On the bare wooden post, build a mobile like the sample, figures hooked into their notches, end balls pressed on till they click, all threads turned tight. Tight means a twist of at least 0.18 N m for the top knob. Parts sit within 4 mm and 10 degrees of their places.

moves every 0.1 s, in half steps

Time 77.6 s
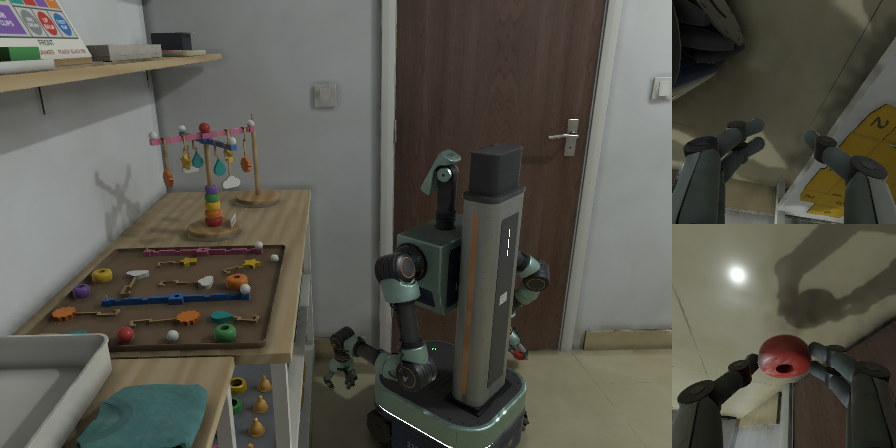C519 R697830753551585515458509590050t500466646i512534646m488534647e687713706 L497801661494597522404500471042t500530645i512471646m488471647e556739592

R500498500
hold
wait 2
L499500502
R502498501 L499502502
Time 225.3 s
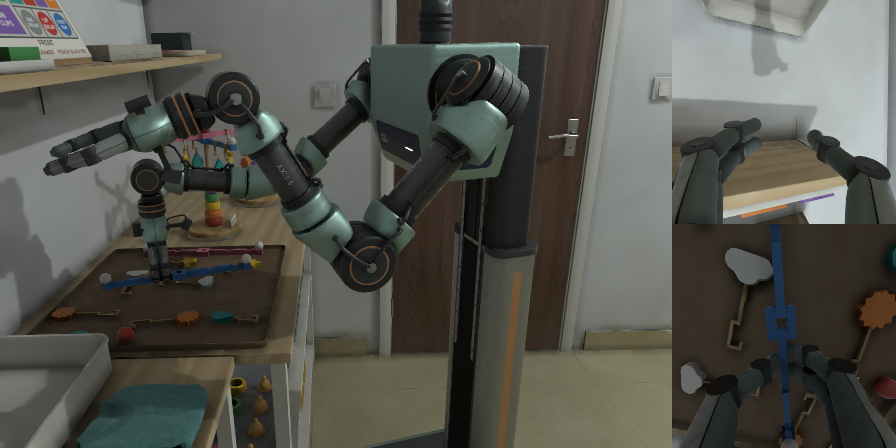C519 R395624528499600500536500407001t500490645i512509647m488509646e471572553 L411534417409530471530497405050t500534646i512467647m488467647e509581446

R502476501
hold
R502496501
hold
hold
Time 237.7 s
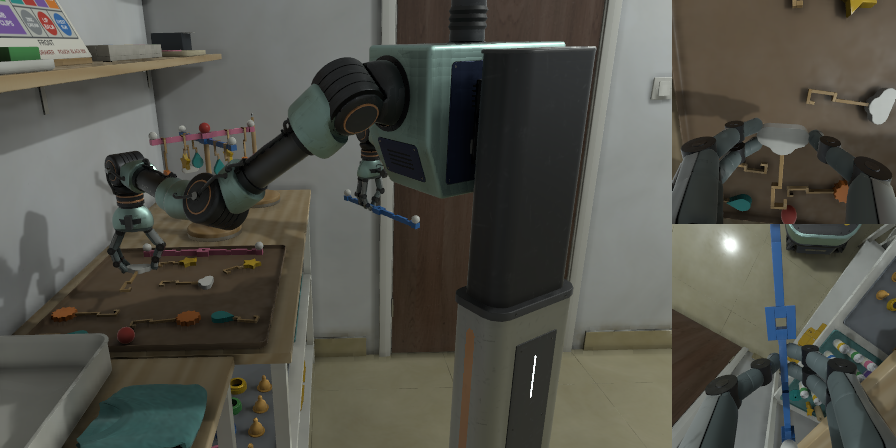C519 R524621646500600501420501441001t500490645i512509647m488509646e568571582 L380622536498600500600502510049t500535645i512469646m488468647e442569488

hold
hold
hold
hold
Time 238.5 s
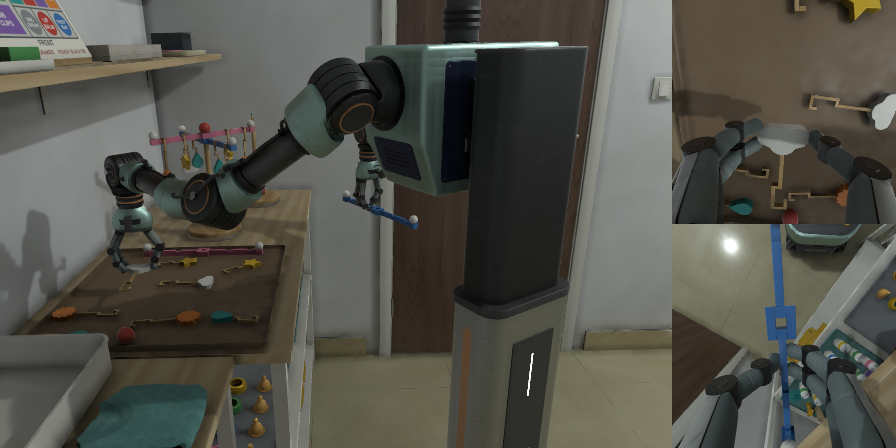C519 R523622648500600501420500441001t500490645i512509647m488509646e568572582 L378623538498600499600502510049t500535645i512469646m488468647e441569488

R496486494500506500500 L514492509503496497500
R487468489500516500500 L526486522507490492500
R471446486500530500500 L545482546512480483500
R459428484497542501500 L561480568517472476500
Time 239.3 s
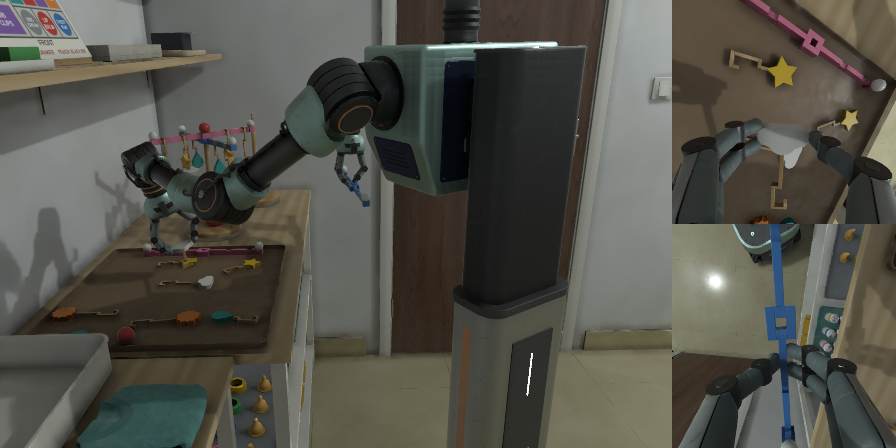C519 R507599643500600499401500489001t500490645i512508647m488509646e556560583 L401617562525595520588469537049t500535645i512469646m488468647e445570496

R446412479499556502500 L593488579513470462500
R446412479499556502500 L596490578512470460500
R448412478497554501500 L596492576511470457500
R451414476497548501500 L595492574507470456500
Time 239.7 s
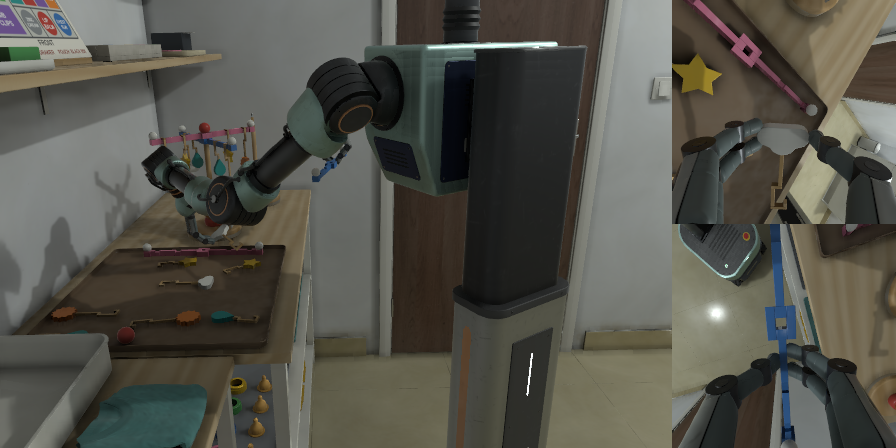C519 R495580639499600498404499529001t500490645i512509647m488509646e549546584 L421615580544582536565443550049t500535645i512469646m488468647e450574501

R451412476499546502500 L599490573506470453500
R457418477499540502500 L600490571505470451500
R473438480499530502500 L598488570501470449500
R484458486501518503500 L599486573498470446500
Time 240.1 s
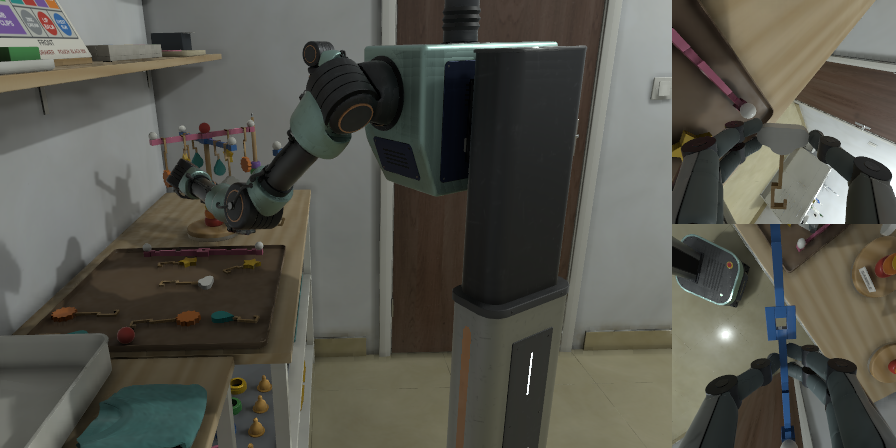C519 R485564634497600498417499555001t500490645i512508647m488509646e544529584 L442613596561561550528424559049t500535645i512469646m488468647e458578506

R498482495499508502500 L598484572494470445500
R503492497 L601484574491470440500
L599482573490470437500
L596480572486470436500
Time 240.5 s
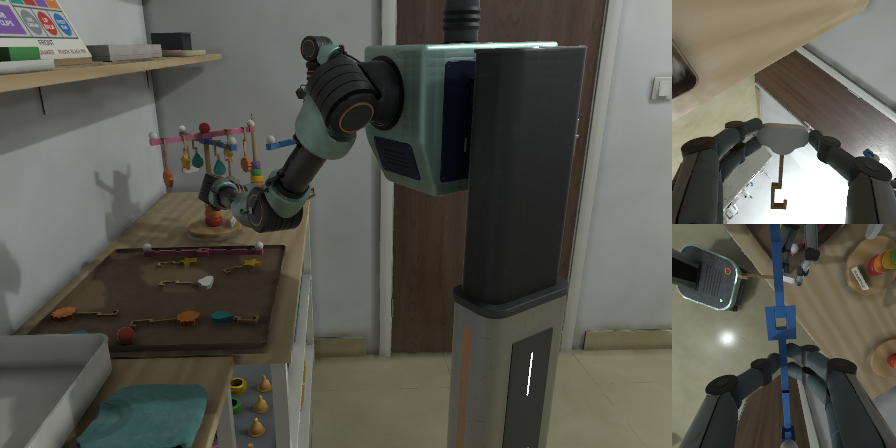C519 R484562634497600498419498558001t500490645i512509647m488509646e544527584 L463610613570535562481426565049t500535645i512469646m488468647e468581512

L594478575483470435500
L592478577479472433500
L592478577476474434500
L594476577475476438500
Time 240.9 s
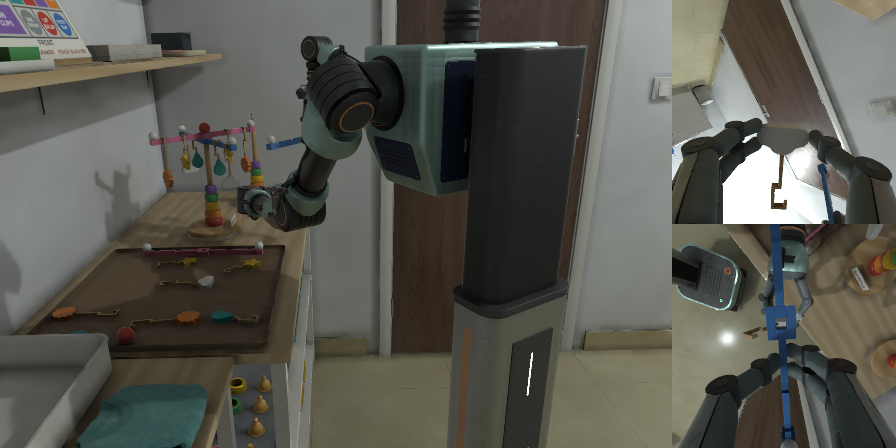C519 R484562634497600498419498558001t500490645i512509647m488509646e544527584 L482605630567511573437458565049t500535645i512469646m488468647e480582519

L591476572474480442500
L585476566475484449500
L562480547482490466500
L539486528488494481500
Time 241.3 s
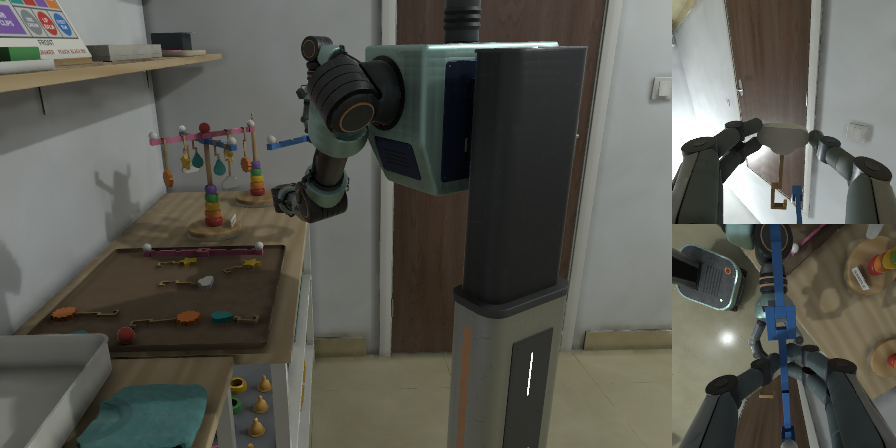C519 R485562634497600498419498558001t500490645i512509647m488509646e544527584 L499600645560500580420495560049t500535645i512469646m488468647e491579526

L519492511493496489500
hold
hold
hold
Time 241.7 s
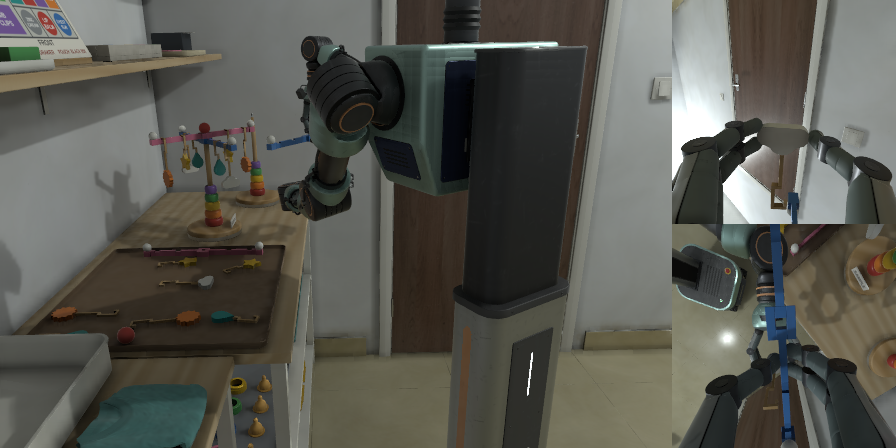C519 R485562634497600498419498558001t500490645i512509647m488509646e544527584 L501599647559500581419501559049t500535645i512469646m488468647e493578527

hold
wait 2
R506500496 L500498494
hold
hold
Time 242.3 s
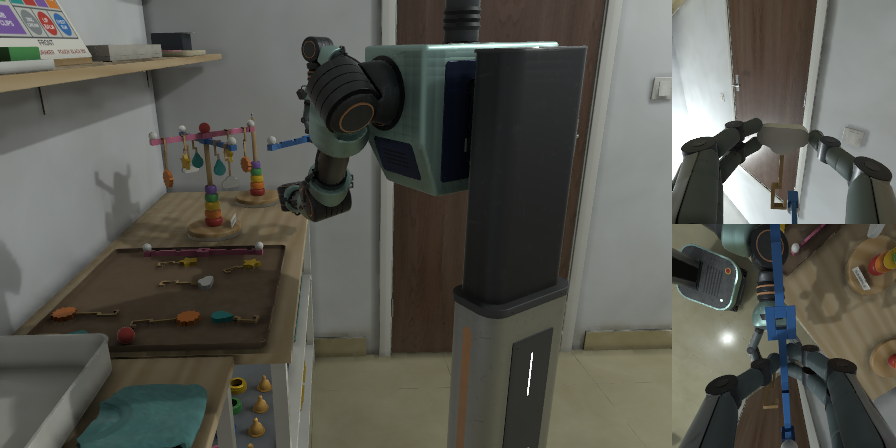C519 R485562634497600498419498558001t500490645i512509647m488509646e544528584 L501600646559500581419500559049t500535645i512469646m488468647e493579526

hold
R503500497
R501504496
R499510496 L499496496502500501500
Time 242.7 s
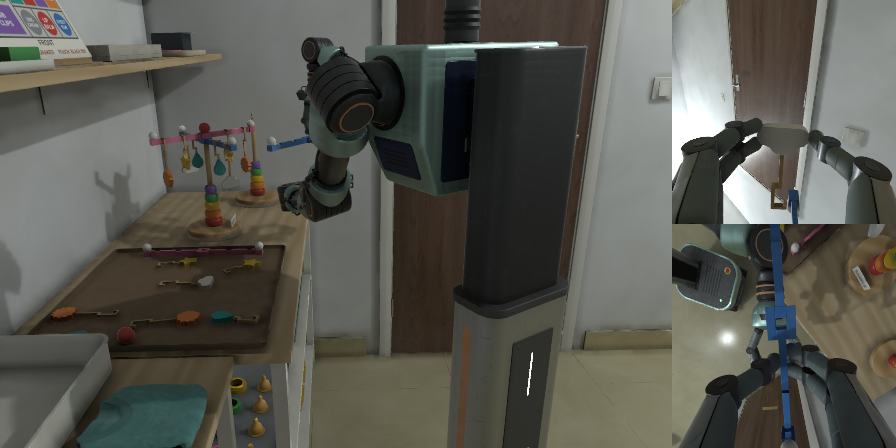C519 R485563634497600498419498558001t500490645i512509647m488509646e544528584 L501600646559500581419500559049t500535645i512469646m488468647e493579526

R499516496501500503500
R501522496
R501528496
R503530497 L501496498
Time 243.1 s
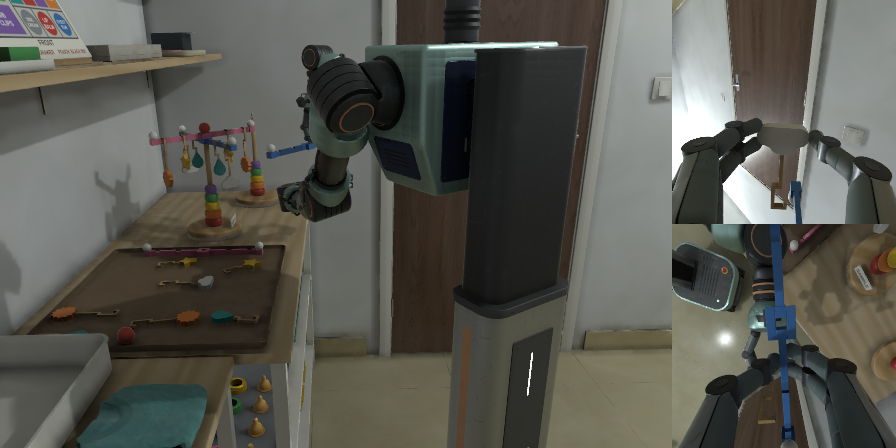C519 R484568634496600499419497558001t500490645i512509647m488509646e544532583 L501600646559499581419500559049t500535645i512469646m488468647e492579526

R504530495
R504524495 L499496497
R504516495 L499498497
R507510492 L496498501
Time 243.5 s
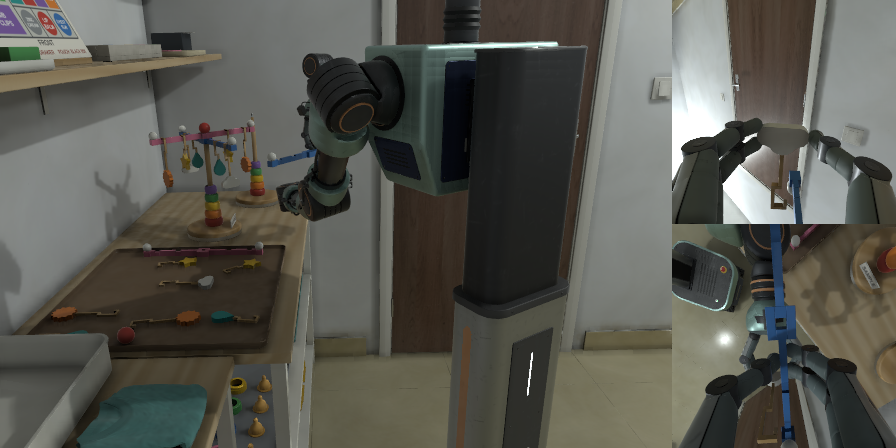C519 R485574634496600499419497558001t500490645i512509647m488509646e544537582 L500600646559499581419500559049t500535645i512469646m488468647e492579526

R510504491 L495496502
R512498491 L493494502
R511498493 L494496500
R509496493 L496498501
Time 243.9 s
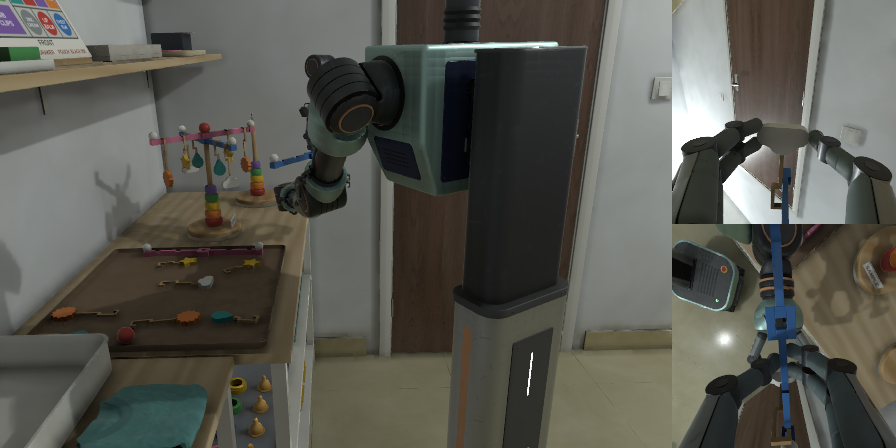C519 R486574632495600499419497558001t500490645i512509647m488509646e544541581 L498599647559499581419500559049t500535645i512469646m488468647e490577528

R507494492 L497500501
R506492494 L498502499
R503492497t500523488i500478488m500480490 L501504498
R503490497 L503504497
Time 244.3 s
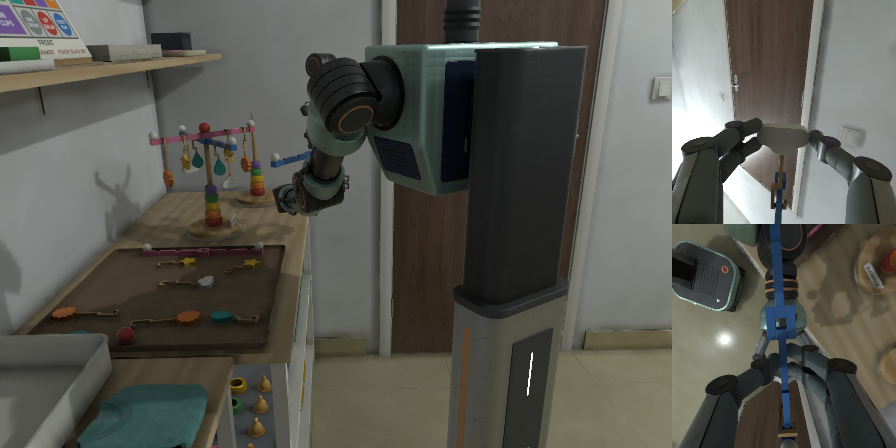C519 R487573632496600499419497558001t500490645i512508647m488509646e544542581 L498601648559499581419500559049t500535645i512469646m488468647e489575529

R503490497 L503502497
R503492497 L501500496
L501500496
hold
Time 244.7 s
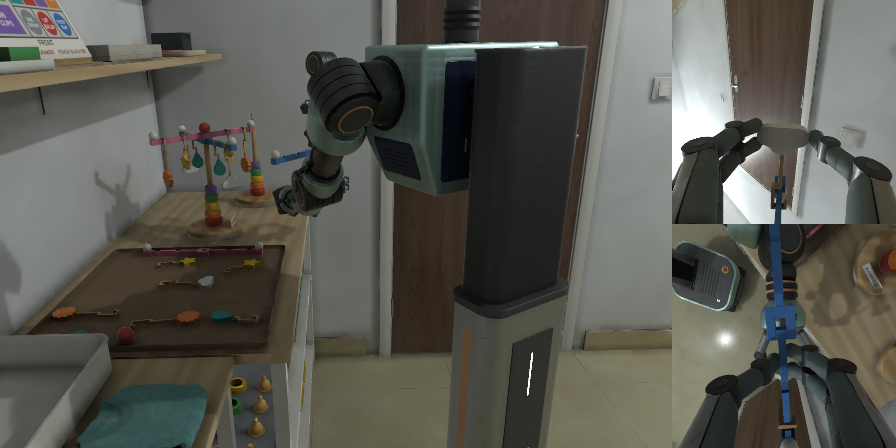C519 R487572632496600499419497558001t500490645i512508647m488509646e544541581 L498602648559499581419500559049t500535645i512469646m488468647e488574530

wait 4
Lt500496500i500502500m500503500
Lt500499500i500501500m500501500
Lt500502500i500499500m500499500
Lt500503500i500497500m500497500
Lt500504500i500496500m500496500
Lt500505500i500492500m500493500
Lt500503500i500494500
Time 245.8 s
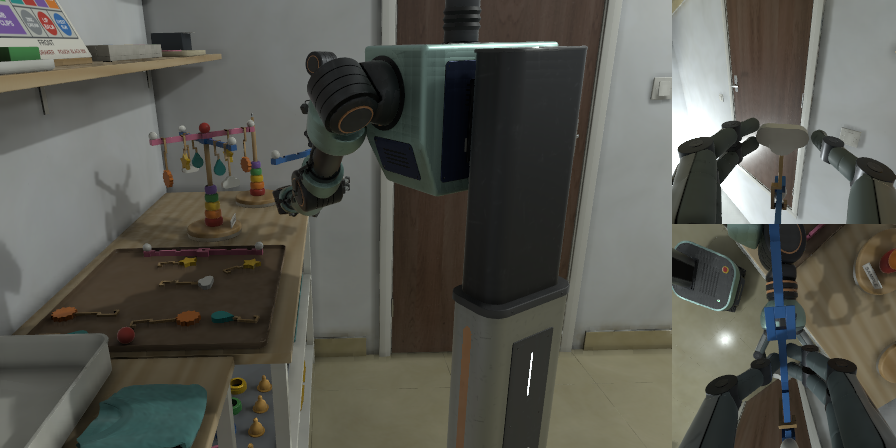C519 R487572632496600499419497558001t500490645i512508647m488509646e544541581 L498602648559499581419500559059t500540646i512464647m488464647e488574530

hold
hold
hold
hold
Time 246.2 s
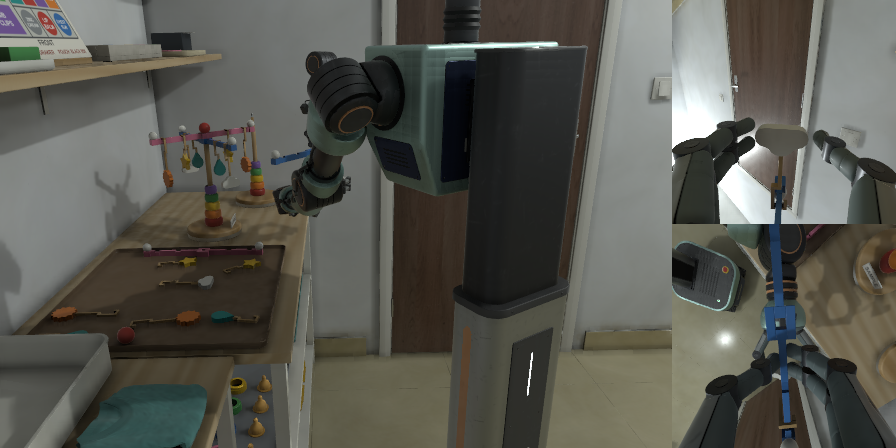C519 R487572632496600499419497558001t500490645i512508647m488509646e544541581 L498602648559499581419500559064t500541646i512461646m488460647e488574530

hold
L497496490t500491500i500508500m500508500
L493496483t500498500i500501500m500501500
L483498471501500503500t500495499i500504499m500504499
L472500460504502508500t500495500i500505500m500505500
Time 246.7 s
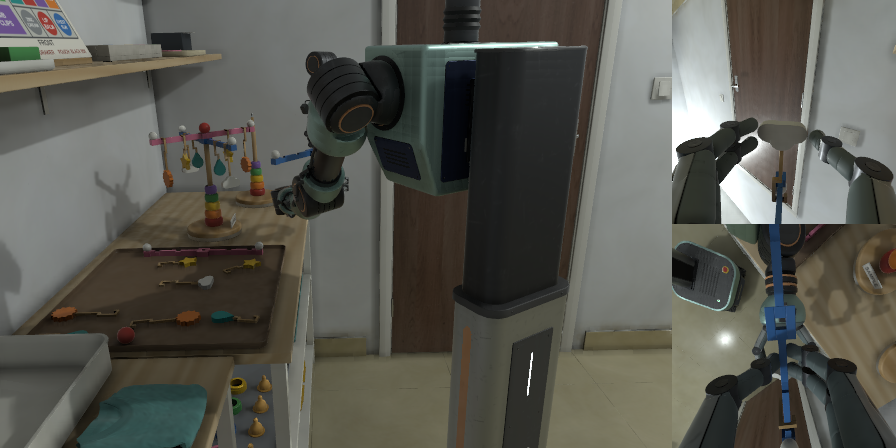C519 R487572632496600499419497558001t500490645i512508647m488509646e544541581 L496602645559499581419499559056t500537646i512464646m488463647e489578527

R501498496501502498500 L453504447512504519500t500495500i500505500m500505500
L437508438522508535500t500495500i500504500m500505500
R501498498501500498500 L420514427533512552500t500496500i500505500m500505500
L408516419540514563500i500502500m500503500
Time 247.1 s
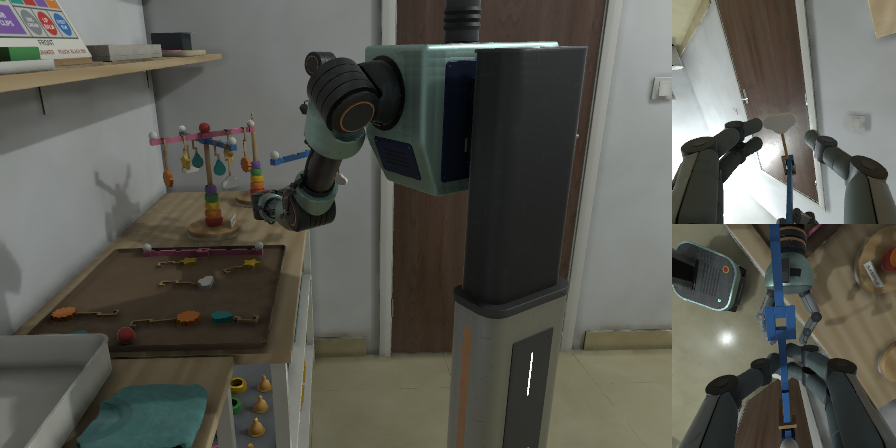C519 R487572632497600499419498559001t500490645i512508647m488509646e544540581 L483604633563503578426471561044t500530645i512469646m488469647e482583518

R503498497501500498500 L403516413542514568500i500502500m500503500
R503498497501500496500 L406514412540516567500t500497500i500501500
R503498497 L408514411539518569500t500501500m500501500
L411512409539520569500t500501500
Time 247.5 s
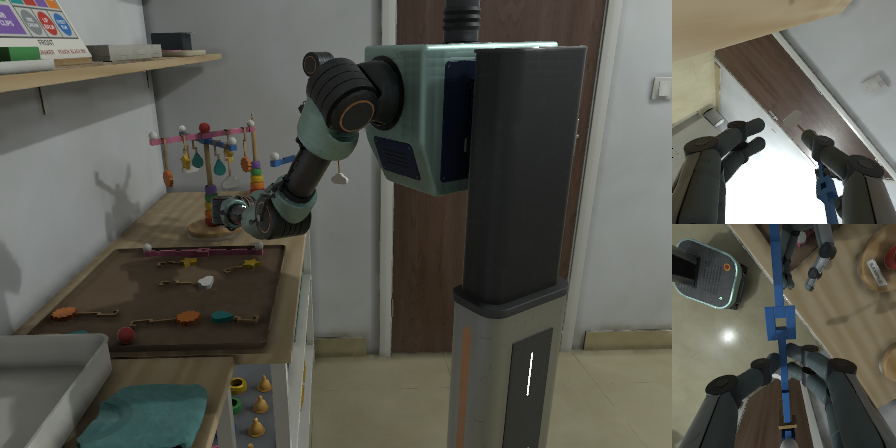C519 R487572632499600499419499559001t500490645i512508647m488509646e543539581 L462608614568514572460425552039t500528645i512471646m488472647e469584508

L413512408539520569500
L413510408538522568500
L417510405535524569500
L421510405533526569500
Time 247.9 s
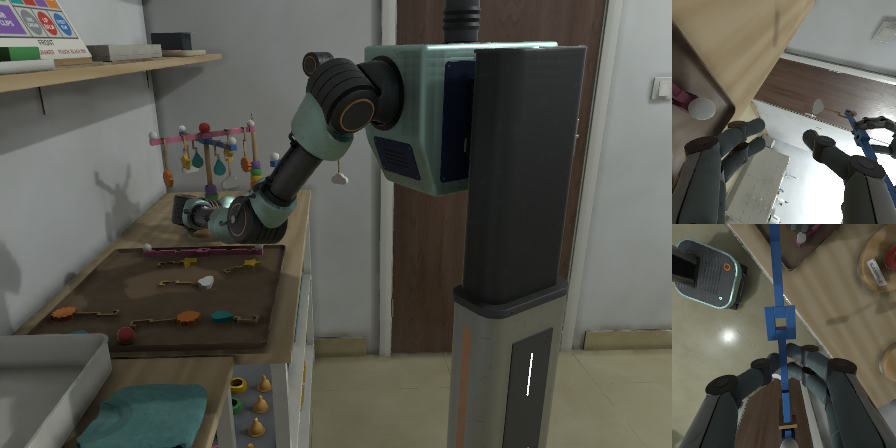C519 R487572632499600499419499559001t500490645i512508647m488509646e544539581 L443612594567530567512406530041t500529645i512471646m488472647e458582496

L421510405531530568500
R505498498 L422508403529534567500
L422506401529536569500
L425506400527538569500
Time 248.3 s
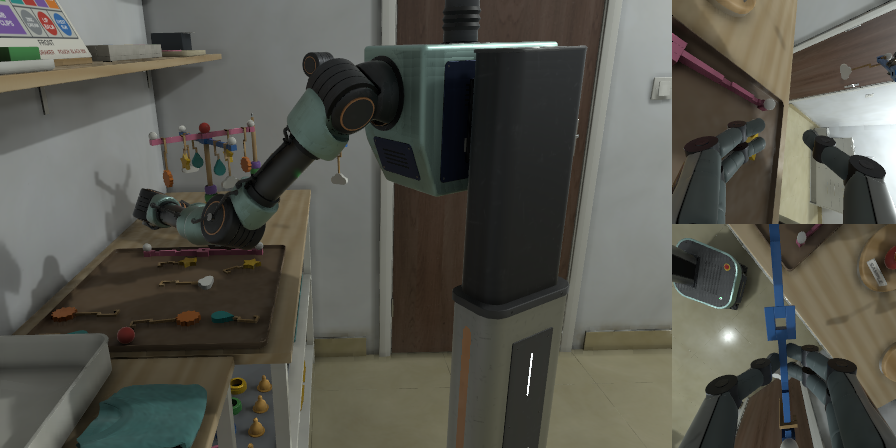C519 R487572632499600499419499559001t500490645i512508647m488509646e544539581 L426615573562550561561421502041t500529645i512471646m488472647e449579484

L429506401522542565500
L427504400519546566500
L429506399515548565500
L428506396514550562500
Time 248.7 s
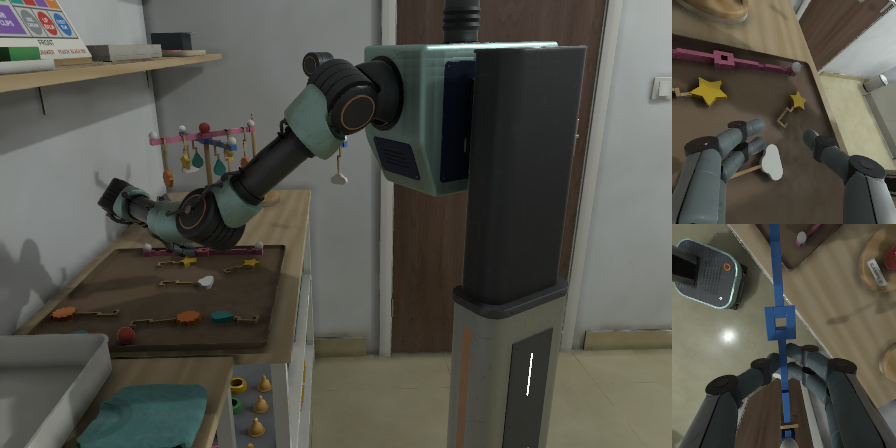C519 R487572632499600499419499559001t500490645i512508647m488509646e544539581 L409617551551570550586460468041t500529645i512471646m488472647e442573472

L431504400509552558500
L429504399505554557500
L431506400502556554500
L432506398499558551500
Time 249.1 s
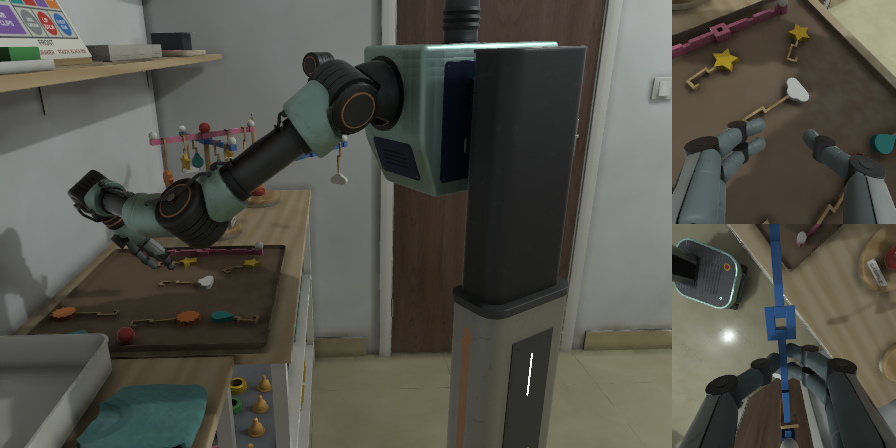C519 R487572632499600499419499559001t500490645i512508647m488509646e544539581 L393619529536586537575497434041t500529645i512471646m488472647e437566461

L431508395495558549500
L431508395492560546500
L435510397488558540500
L436512397485556537500
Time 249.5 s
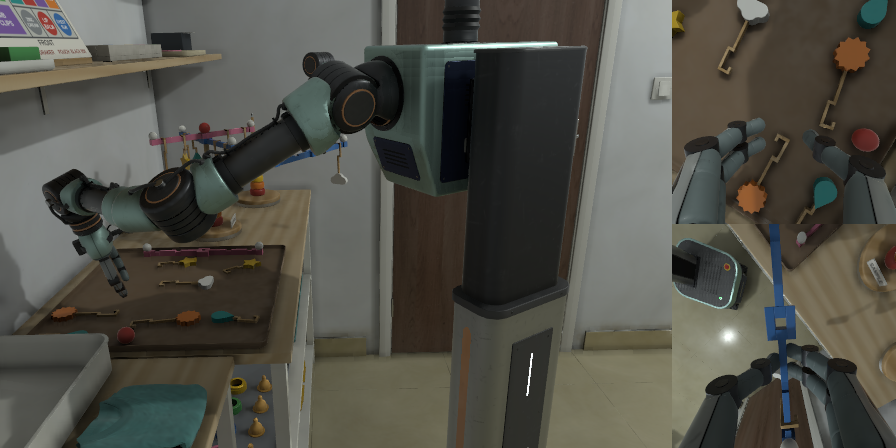C519 R487572632499600499419499559001t500490645i512508647m488509646e544539581 L379621509520596522543512411041t500529645i512471646m488472647e435560452

L441512401482552532500
L448510407480548527500
L462508427485536518500
L478502454490522511500
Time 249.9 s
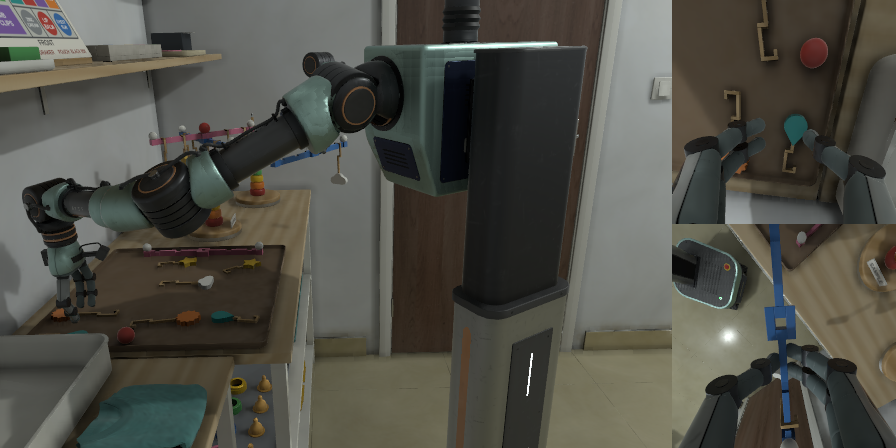C519 R487572632499600499419499559001t500490645i512508647m488509646e544539581 L365625487503600504503504400041t500529645i512471646m488472647e435556448

L493500478494510506500
hold
L504496499
hold
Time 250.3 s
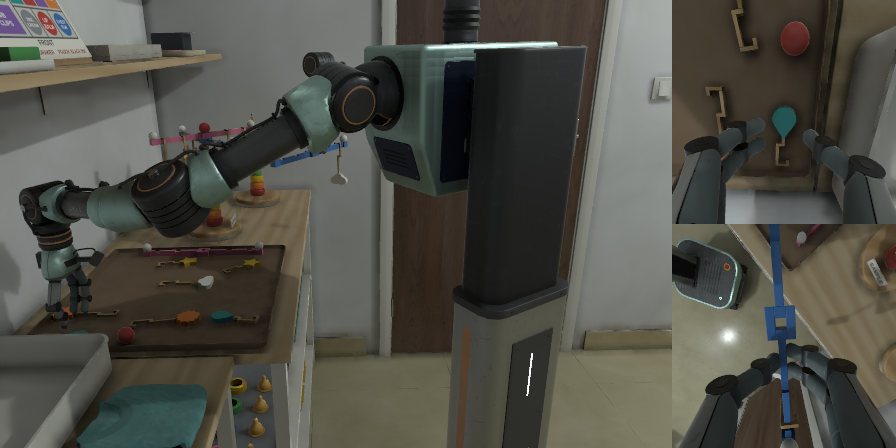C519 R487572632499600499419499559001t500490645i512508647m488509646e544539581 L364625484500600501499501400041t500529645i512471646m488472647e435556447

hold
L504502499
L505508498
L507518498
